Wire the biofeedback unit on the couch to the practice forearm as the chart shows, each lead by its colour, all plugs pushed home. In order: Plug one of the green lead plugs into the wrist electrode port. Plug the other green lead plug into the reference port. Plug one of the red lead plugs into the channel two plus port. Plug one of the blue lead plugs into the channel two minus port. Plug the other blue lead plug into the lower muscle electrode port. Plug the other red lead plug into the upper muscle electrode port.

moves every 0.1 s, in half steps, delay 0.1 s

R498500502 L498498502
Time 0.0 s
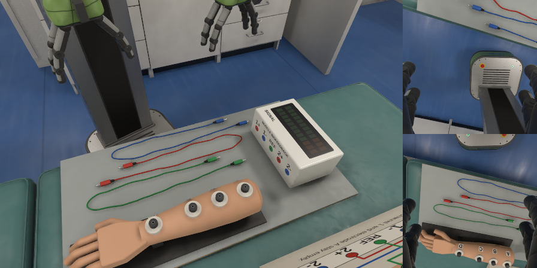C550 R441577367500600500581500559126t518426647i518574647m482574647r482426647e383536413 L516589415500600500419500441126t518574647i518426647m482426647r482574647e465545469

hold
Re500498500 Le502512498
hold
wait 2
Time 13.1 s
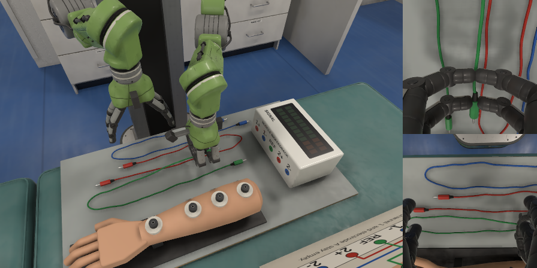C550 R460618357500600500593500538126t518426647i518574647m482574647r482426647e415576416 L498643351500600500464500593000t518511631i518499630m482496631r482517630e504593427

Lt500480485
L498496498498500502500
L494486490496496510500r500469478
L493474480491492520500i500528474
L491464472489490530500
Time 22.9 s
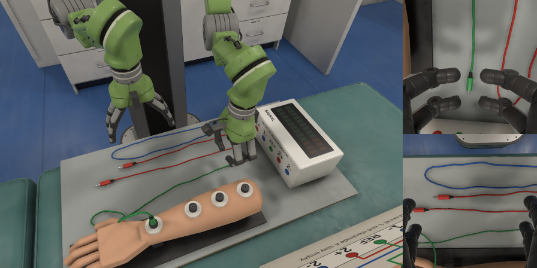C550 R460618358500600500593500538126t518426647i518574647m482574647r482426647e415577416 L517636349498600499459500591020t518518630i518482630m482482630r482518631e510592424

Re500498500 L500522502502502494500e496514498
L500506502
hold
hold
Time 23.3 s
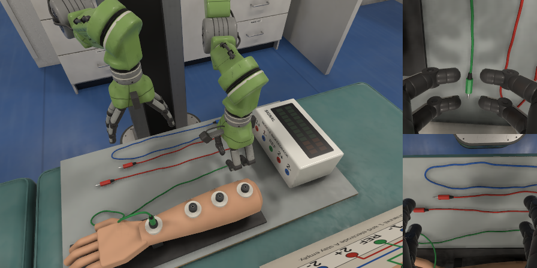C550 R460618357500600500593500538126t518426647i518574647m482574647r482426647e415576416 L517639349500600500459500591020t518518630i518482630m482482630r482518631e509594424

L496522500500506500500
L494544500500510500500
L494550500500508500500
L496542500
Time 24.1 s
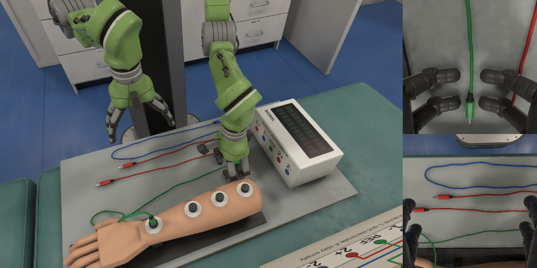C550 R460618358500600500593500538126t518426647i518574647m482574647r482426647e415576416 L516651349500600500464500593020t518518630i518482630m482482630r482518630e509597425

hold
Lt500496500i500505500m500505500r500495500
hold
hold
Lt500497500i500505500m500505500r500495500
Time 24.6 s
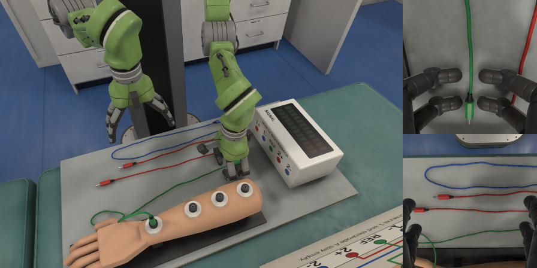C550 R460618358500600500593500538126t518426647i518574647m482574647r482426647e415576416 L516651349500600500464500593013t518515630i518486630m482486630r482515630e509597425

Lt500497500i500505500m500505500r500495500
Lt500497500
Lt500497500i500505500m500499500r500501500
Lt500496501i500505501r500501500
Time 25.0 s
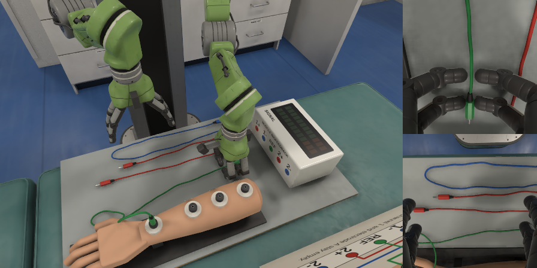C550 R460618358500600500593500538126t518426647i518574647m482574647r482426647e415576416 L516651349500600500464500593005t518512630i518490630m482488631r482513631e509597425

Lt500496500i500505500
Lt500496500
Lt500496500i500505500
Lt500496500i500505500
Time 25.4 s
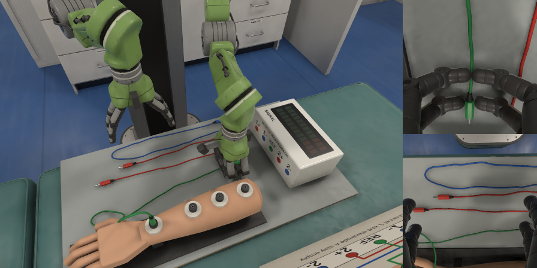C550 R460618358500600500593500538126t518426647i518574647m482574647r482426647e415576416 L516651349500600500464500593000t518508631i518494631m482487631r482514631e509597425

Lt500495499i500506499
Lt500496497i500507496m500505498r500495498
Lt500488491i500518487m500517490r500483490
Lt500482485i500527477m500526481r500474481
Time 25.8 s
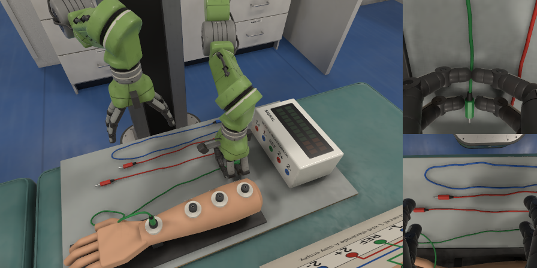C550 R460618358500600500593500538126t518426647i518574647m482574647r482426647e415576416 L516651349500600500464500593000t518508632i518494632m482488630r482512630e509597425

L500496502t500480483i500529474m500527479r500473479
L500484502
L500466502t500480483
L500452502
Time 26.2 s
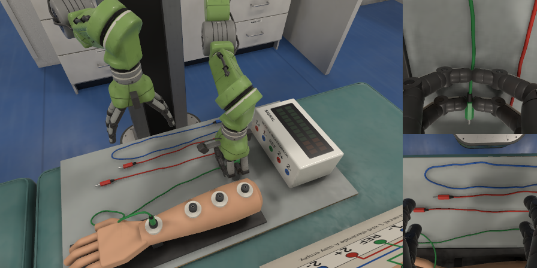C550 R460618357500600500593500538126t518426647i518574647m482574647r482426647e415576416 L516649349500600500464500593000t518507631i518496631m482490629r482511629e509596425

L500458502
L500478502
L500494502
hold
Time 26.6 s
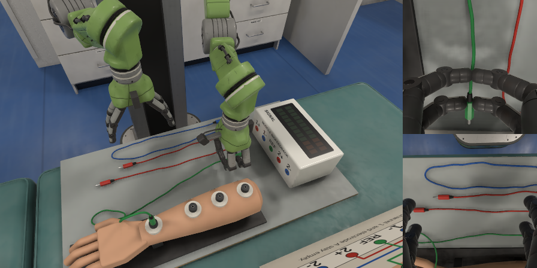C550 R460618358500600500593500538126t518426647i518574647m482574647r482426647e415576416 L516642349500600500464500593000t518507631i518496631m482490629r482511629e509595424

hold
hold
L520500505
L542500508500502500500
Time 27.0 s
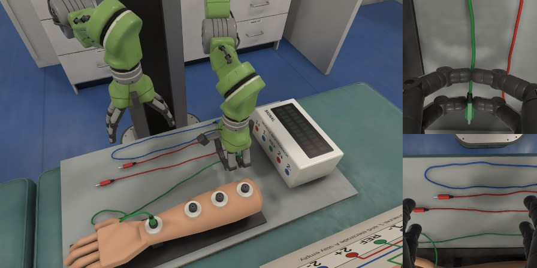C550 R460618357500600500593500538126t518426647i518574647m482574647r482426647e415576416 L517642349500600500464500593000t518507631i518496631m482490629r482511629e509595424

L550500508
L546500508
L536500505
L526500505
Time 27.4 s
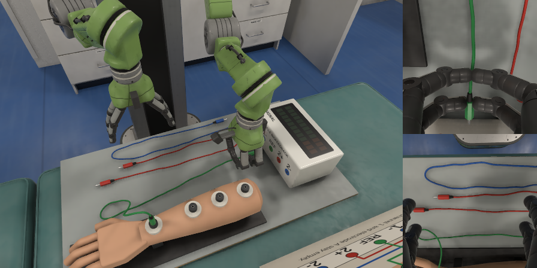C550 R460618357500600500593500538126t518426647i518574647m482574647r482426647e415576416 L526643350500600500465500594000t518507631i518496631m482490629r482511629e512595425

hold
L504500502
hold
L500498502
L500498502
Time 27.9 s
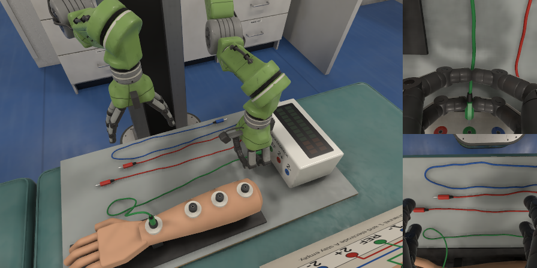C550 R460618358500600500593500538126t518426647i518574647m482574647r482426647e415576416 L529643351500600500465500594000t518507631i518496631m482490629r482511629e513595425

L506498504
L512496506
L514496509
L512498506500500502500
L508500504
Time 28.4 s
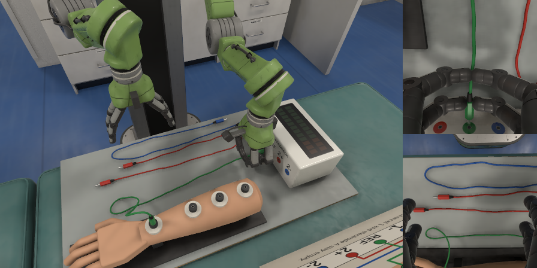C550 R460618358500600500593500538126t518426647i518574647m482574647r482426647e415576416 L531643352500600500465500594000t518507631i518496631m482490629r482511629e513595425

L508498504
L508498504
L508498504
L508500504
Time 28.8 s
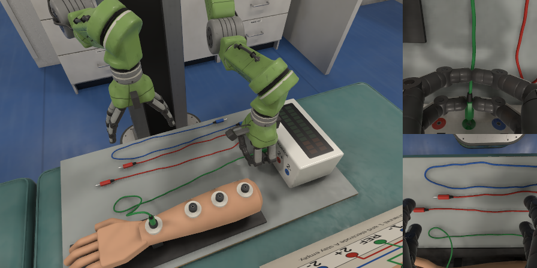C550 R460618357500600500593500538126t518426647i518574647m482574647r482426647e415576416 L533643352499600500465500594000t518507631i518496631m482490629r482511629e514595425

L510500504
L508498504
L506498504
hold
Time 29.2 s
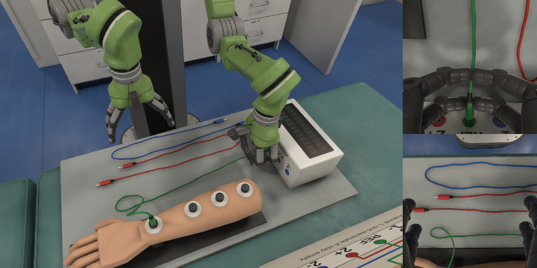C550 R460618357500600500593500538126t518426647i518574647m482574647r482426647e415576416 L534643353499600500465500594000t518507631i518496631m482490629r482511629e514595426

hold
L506498504
L510498504
L514498507
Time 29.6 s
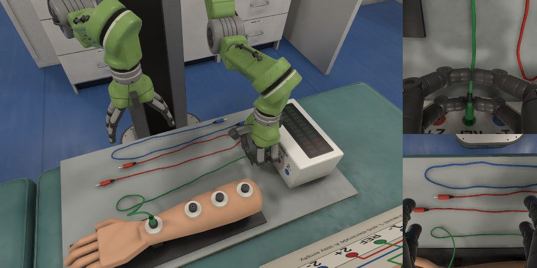C550 R460618357500600500593500538126t518426647i518574647m482574647r482426647e415576416 L534643353499600500465500594000t518507631i518496631m482490629r482511629e514595426

L518498509
L520500509
hold
L512498504
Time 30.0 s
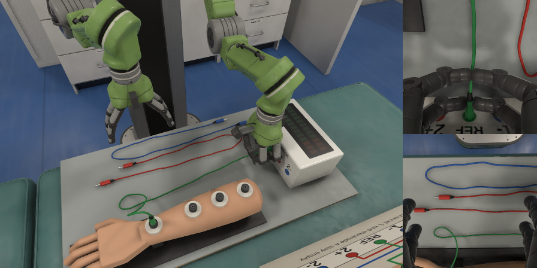C550 R459618357500600500593500538126t518426647i518574647m482574647r482426647e415576416 L536643353499600500465500594000t518507631i518496631m482490629r482511629e515595426

hold
L506498504
L502498502
L498498502
L498498500
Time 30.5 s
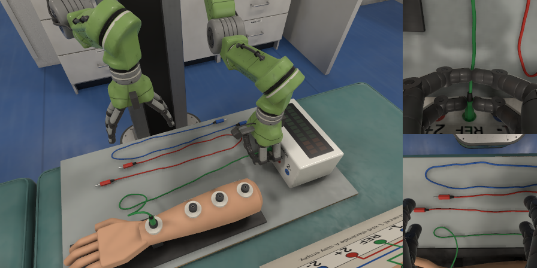C550 R460618357500600500593500538126t518426647i518574647m482574647r482426647e415576416 L536643353499600500465500594000t518507631i518496631m482490629r482511629e515595426

L498498500
hold
hold
hold
hold
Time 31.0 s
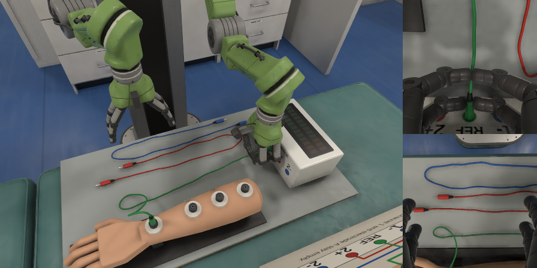C550 R460618358500600500593500538126t518426647i518574647m482574647r482426647e415576416 L535643353499600500465500594000t518507631i518496631m482490629r482511629e515595426

L496498500
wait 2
Lt500482485i500525477m500524482r500476482
Lt500493493i500512490m500513492r500487492
Lt500506498i500494498m500498499r500502499
Lt500510499i500487499m500492501r500507501
Lt500511500i500485500m500491501r500508501
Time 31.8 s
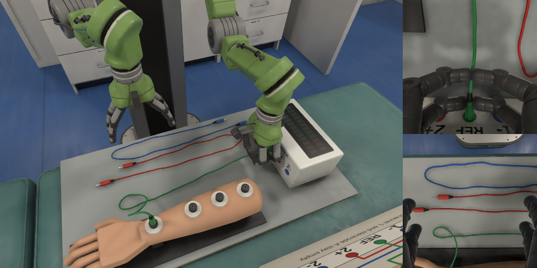C550 R460618358500600500593500538126t518426647i518574647m482574647r482426647e415576416 L535642353499600500465500594000t518510629i518494629m482489629r482512629e514595426

Lm500492502r500508502
Lt500502501i500495501m500497501r500503501
Li500500501
R490498494 L498486500m500501500r500499500
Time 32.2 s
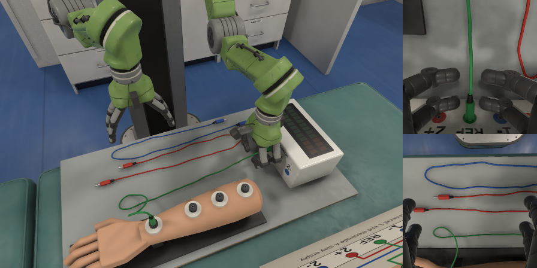C550 R460618357500600500593500538126t518426647i518574647m482574647r482426647e415576416 L535642353499600500465500594022t518519630i518481630m482481631r482519631e514595426

R473496477e504504492 L494464500500502500500i500501500
R454492458e507500486 L484442497500512500500e498486492
R436490443e509500478 L474430497500524500500e495482486
R425490433e509498470 L458438496500532500500
